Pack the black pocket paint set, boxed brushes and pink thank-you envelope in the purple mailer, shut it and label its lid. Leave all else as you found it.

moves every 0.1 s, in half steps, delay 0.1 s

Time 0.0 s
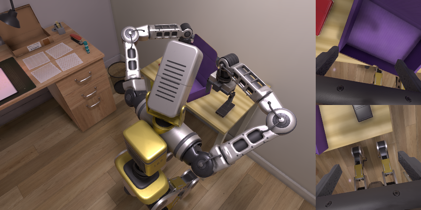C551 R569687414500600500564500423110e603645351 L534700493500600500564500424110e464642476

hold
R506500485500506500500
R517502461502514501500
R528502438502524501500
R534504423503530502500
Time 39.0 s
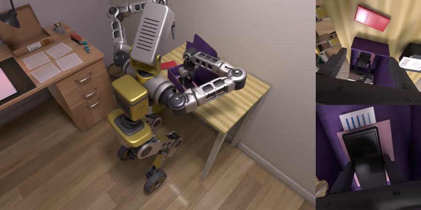C551 R543729483500600500589500545069e591668429 L517685534516593466589501546070e438651552

R500442500 L581452491
R499416493500504500500e491456483 L585450484500502500500
R498406478502512501500e492450470 L584458476
R494420450503530502500e498456446 L582486473500502500500
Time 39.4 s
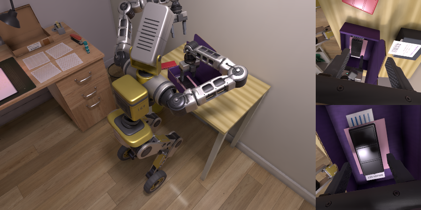C551 R543712481500600501591500542069e589660425 L535675531515593466589502545070e457643548

R490446423505546503500e504468424 L575518473
R490470412504554505500e506480412 L551548483501500498500
R492484413506558506500e505490406 L523562492
R496488417505558507500e499496403 L504560497
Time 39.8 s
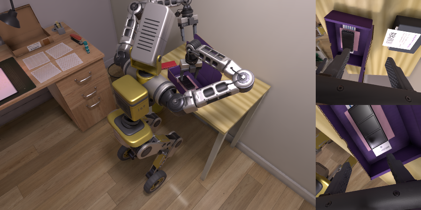C551 R541704461498600507600502499069e590655407 L546685527515593466590501544070e467645547

R500484422502558508500 L500548500
R504480429502558508500 L499528502
R510478434504558509500
R518474444503556511500
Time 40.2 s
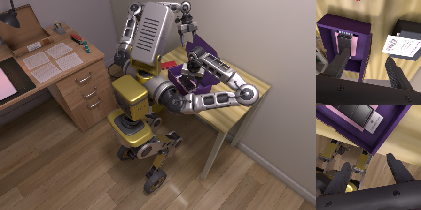C551 R542700447496599511592508462069e589657386 L546690527516593466590501544070e466647549

R524468454501556510500
R531462465500556512500e479518440
R537456475500556512500e482514451
R549450491499556513500e488508473
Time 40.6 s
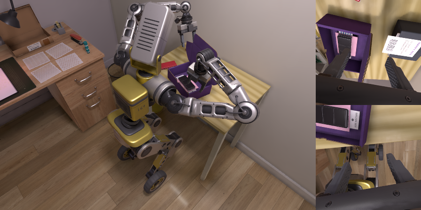C551 R550690439492599515563517424069e585662371 L546690527516593466590501544070e466647549

R557444505498556512500e494498490
R560448516498556512500
R556454523498554512500
R548466525499554513500
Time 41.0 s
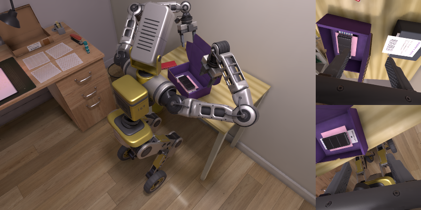C551 R561680442489598517530520407069e584660371 L546690527516593466590501544070e466647549

R541476525499556513500
R536482525499556513500
R534486526498556515500e499488506
R530490524498556515500
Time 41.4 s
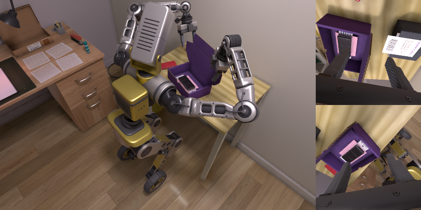C551 R569676447486597521487520403069e585658373 L546690527516593466590501544070e466647549

R527492525498554515500
R526494524500554516500
R526498524500554516500
R523498524499554518500
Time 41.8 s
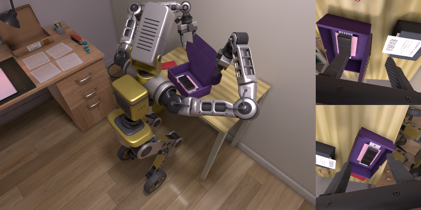C551 R576675453484595527442513420069e585658375 L546690527516593466590501544070e466647549

R522500526496554519500e499492506
R520508525496554519500e498492503
R519516522499552518500
R516538516499540513500
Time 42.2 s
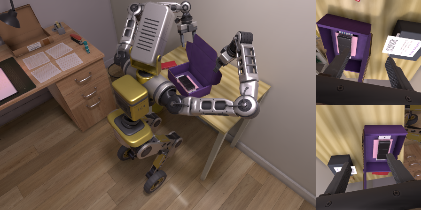C551 R580677459483593532415502448069e585657376 L546690527516593466590501544070e466647549

R510560510499526511500
R504562505
R500552500
R498530499
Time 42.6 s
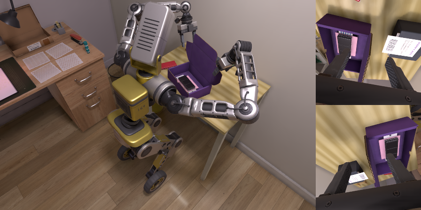C551 R581688459482593533411498455069e586662374 L546690527516593466590501544070e466647549

hold
R500500500
R500500500
hold
R503500504 L501500503 B499500499
R505500507 L503500504 B497500498
R506500510 L505500507 B495500496
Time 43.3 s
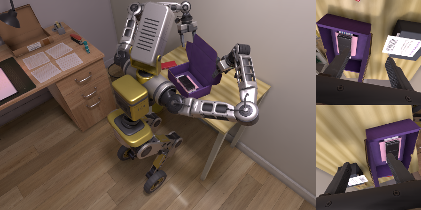C551 R581690460482593533411499455069e586662373 L546690527516593466590501544070e466647549

R508500511 L506500510500498500500 B494500494
R510500515 L508500514 B492500492
R513500519500498500500 L508500518500498500500 B491500491
R514500524500496500500e503486523 L507500520500498500500 B489500490
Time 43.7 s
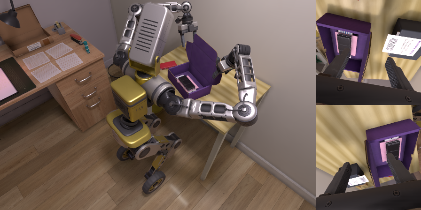C551 R581690458482593533410499456069e583661372 L547690526515593466590501543070e467648547

R517500528500496500500 L508500523500496500500e504498497 B488500489
R517498530500496500500 L509500526500496500500 B486500488
R518500533500496500500 L509498528500496500500 B485500487
R519500536501496498500 L507502532500496500500 B485500486
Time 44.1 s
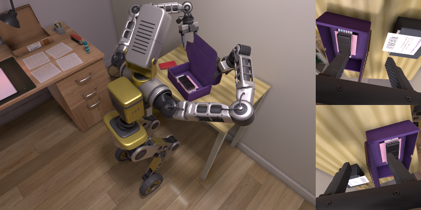C551 R581690457482593533410498456069e578658371 L548690525515593465590501543070e468648543

R520500539501496498500 L507500532500494500500 B485501485
R521500540500494500500 L506500533500494500500 B484501485
R520500541500494500500 L508500534500494500500 B484500485
R519500540500494500500 L506500533500494500500 B484500485
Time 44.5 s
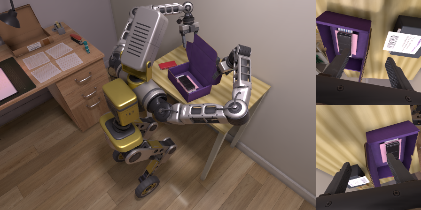C551 R581690457483593533410498457069e572657371 L548690525515593465591502542070e469650539

R521500540500494500500 L506500533500494500500 B484500485
R519500540500496500500 L504500534501494498500 B484500485
R517500539501496498500 L505500532501494498500 B485500486
R516500537501494498500 L503500531500494500500 B486500487
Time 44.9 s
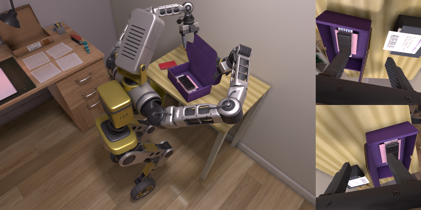C551 R581690456483593533410498457069e566656372 L548690524515593465591501542070e469651535

R516500537500494500500 L501502531 B488500488
R513500535500496500500 L500502528502496501500 B489500489
R510500531500496500500 L501500526502494501500 B490500491
R508500527500496500500 L499500522500494500500 B491500492
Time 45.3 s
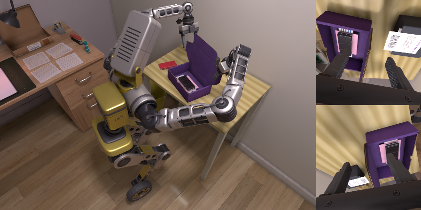C551 R581690456483593533410498457069e561656375 L548690524515593466591501542070e470652532

R507500525500496500500 L498500520 B493500494
R505502519 L497500517500498500500 B495501495
R503500515501498498500 L496500511500498500500 B497500497
R500500512501498498500 L495500509500498500500
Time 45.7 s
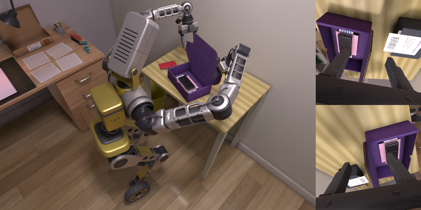C551 R580690458483593533410499456069e558656377 L547690526515593466590501543070e469653532

R499500506502498501500 L495500504500498500500
R500500504 L496500503500498500500
R498500503 L496500503
hold
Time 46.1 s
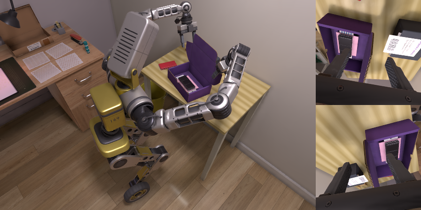C551 R580690459482593533411499455069e558656378 L546690526516593466590501544070e468653532

R500500500
hold
hold
R500500500500500500460 L500500500500500500460
R500500500500500500460 L500500500500500500460
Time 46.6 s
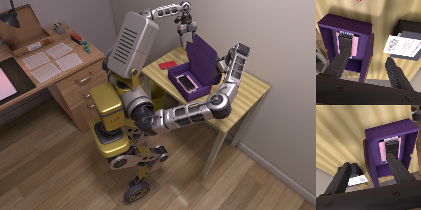C551 R580690459482593533411499455069e558656378 L546690526516593466590501544070e467653532

R500500500500500500460 L500500500500500500460
R500500500500500500472 L500500500500500500479
hold
hold
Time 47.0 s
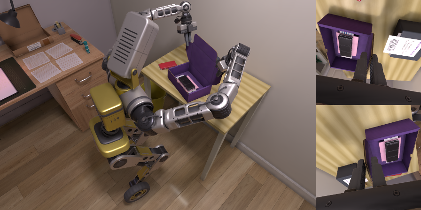C551 R580690459482593533411499455007e558656378 L546690526516593466590501544007e467653532

hold
R497500501500508500500 L500500500500492500500
R495502502498518499500 L497502501500482500500
R491500500498526499500 L492502498500472500500
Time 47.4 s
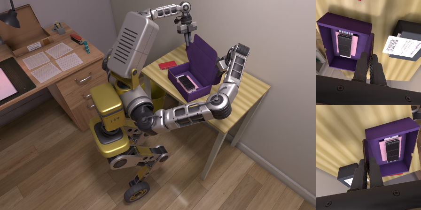C551 R579690459485593534407499463007e558656377 L545690526519593467585501552007e466652533

R489500499500534500500 L491500495500464500500
R488500498500538500500 L491498492502462501500
R486500497500538500500 L489500491502462501500
R487498499500538500500 L491500492500462500500
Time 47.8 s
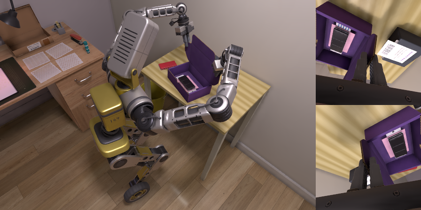C551 R577690458494593536401499487007e557653372 L543690525526593474570501572008e458650535

R487498499500536500500 L492500491500462500497
R487498502500536500500 L493500487500464500500e475480495
R486498504500538500500 L494498485500462500500e477478492
R486500504498538499500 L494500490498462499506e481480494
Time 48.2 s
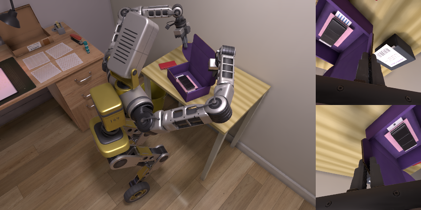C551 R574690458506593536402499518008e555650369 L542690522533593484544500590003e452646534

R491500504500524500500 L498500492498476499500
R496500503
R502500501500502500500 L501500498499498502500
R500500500
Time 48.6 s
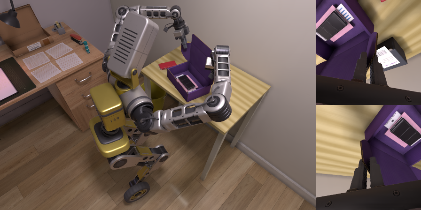C551 R573690459508593536403499525008e554648369 L542690522534593486537501593008e451644534

hold
L500500500
hold
R497500501500506500500 L499500497500494500500
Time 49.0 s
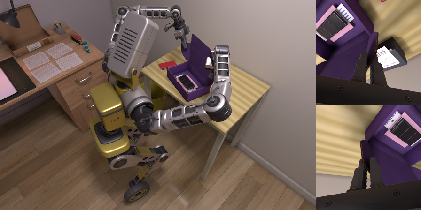C551 R573690459508593536403499525008e554648369 L542690522534593486536501593008e451644534

R495500502500516500500 L497500494500486500500
R492498502500526500500 L497500489500476500500
R491498504501534498500 L496500486500466500500e493492496
R489498508501538498500 L496500486500462500500e496492495
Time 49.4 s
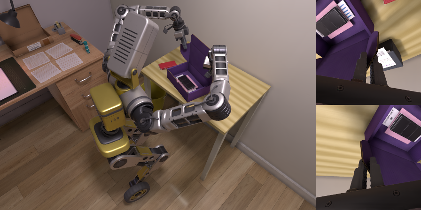C551 R572690459516593533411499545007e552645370 L541690520536593493517501599009e450643533

R488498509498538499500 L498500487500462500497
R488498509498538499500 L501500487500462500500
R490500506500538500500 L501498487500460500504e506488490
R491500508500538500500 L502498485500460500500e509492492
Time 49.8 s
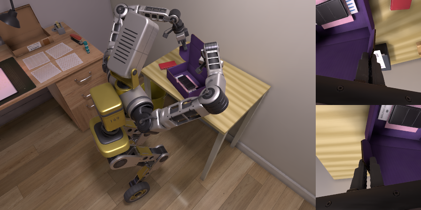C551 R569690461524593527427499568007e549640374 L541690517536593504488500599007e450639530

R492500509500538500500 L502500485500462500500e510484483
R491500511500536500500 L503500486500464500500
R492500509500536500500 L503498486500464500500e514484480
R495500509500528500500 L503500490500472500500e513494489
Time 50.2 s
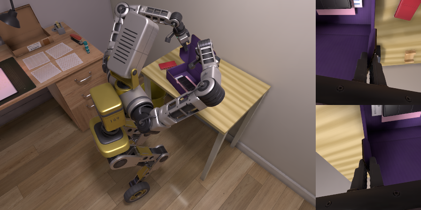C551 R568690463530593520445500584007e545636380 L541690515534593513465500594007e453636526

R497500505
L502500497
R500500500500500500500 L501500498498500499500
hold
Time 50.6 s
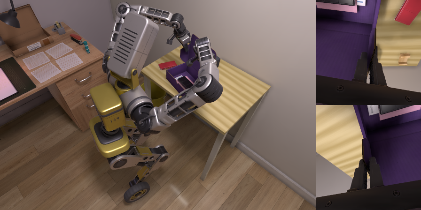C551 R567690463532593518450500587007e544635381 L541690514533593515459500591007e454636526

hold
L500500500500500500500
R499500502500506500500 L502500497500494500500
R498500503500510500500 L503500495500490500500
R498500503500508500500
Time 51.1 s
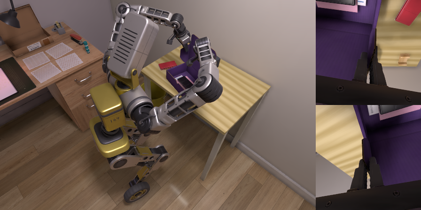C551 R567690463532593517453500588007e544635382 L542690514533593516456500590007e454635525

L501500498500498500500
hold
hold
R500500500500500500540 L501500498500500500540
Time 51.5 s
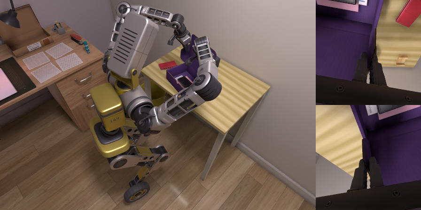C551 R567690464532593516455500589007e544634383 L542690514532593517454500589007e455635525

R500500500500500500540 L501500498500500500540
R500500500500500500540 L499500497500500500540
R500500500500500500540 L498500499500500500540
R500500500500500500540 L500500500500500500540
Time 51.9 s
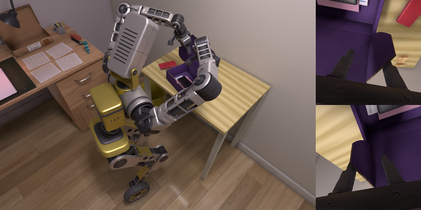C551 R567690464533593516455500589078e544634383 L542690513533593517454500589085e455635525

R500500500500500500522 L501500503500500500515
hold
L500500500
R503500499500492500500 L499500502500508500500
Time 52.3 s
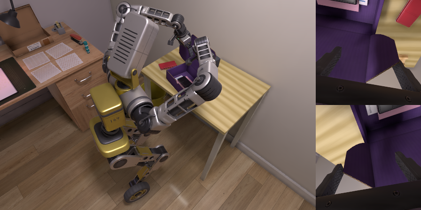C551 R567690464532593517454500589100e544634383 L542690514533593516455500589100e455635525

R504500497500478500500 L500500504500522500500
R505502498500464500500 L499502506500534500500
R507502499500454500500 L500502509500544500500
R508502498500448500500 L499502511498550499500
